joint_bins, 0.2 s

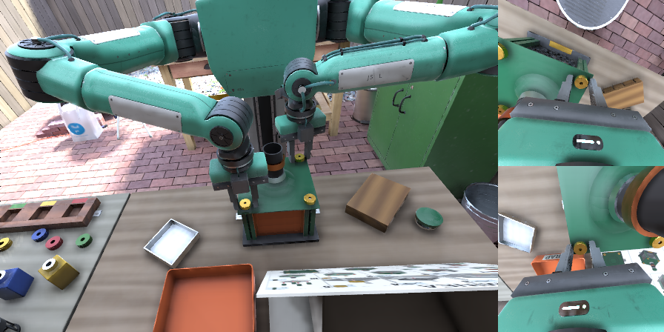R joints 99 26 -107 103 -85 76 70, 548 -66 967, 0 0 -100, -9 100 0, 33. L joints 90 32 -96 128 86 -85 -71, 402 77 968, -1 0 -100, -22 97 0, 33. Torso joints 652. Base. Camera 912 -6 1392, -75 -8 -65, 0 99 -12

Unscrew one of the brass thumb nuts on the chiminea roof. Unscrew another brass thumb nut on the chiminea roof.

131 127 123 128 130 124 212 75 130 127 125 128 129 130 44 76 129 128 128 128
